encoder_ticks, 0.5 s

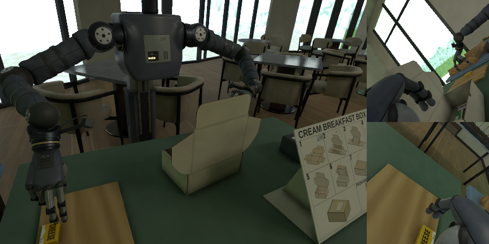R joints 14 68 -20 97 50 -55 32, 530 -476 871, 0 0 -100, 98 -20 0, 90, tips 15 -6 125, 24 99 125, 6 99 125, -10 40 66, -21 39 60. L joints 10 73 -38 114 -17 34 72, 419 179 941, 26 -66 -71, -26 66 -71, 27, tips 15 -26 124, 24 -67 125, 7 -68 125, -10 -40 66, -22 -39 60. Torso joints 708. Base. Camera 1042 -454 1311, -75 49 -44, 53 85 3
2208,2817,1820,3151,2611,1419,2409,90,15,-6,125,24,99,125,6,99,125,-10,40,66,-21,39,60,2161,2874,1618,3341,1852,2432,2871,27,15,-26,124,24,-67,125,7,-68,125,-10,-40,66,-22,-39,60,708,0,0,2048

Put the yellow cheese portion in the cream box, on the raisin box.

2246,2799,1814,3058,2645,1437,2336,90,15,-6,125,24,100,125,6,100,125,-10,40,65,-21,39,60,2162,2873,1617,3340,1850,2432,2872,27,15,-26,124,24,-67,125,7,-68,125,-10,-40,66,-21,-39,59,708,0,0,2048
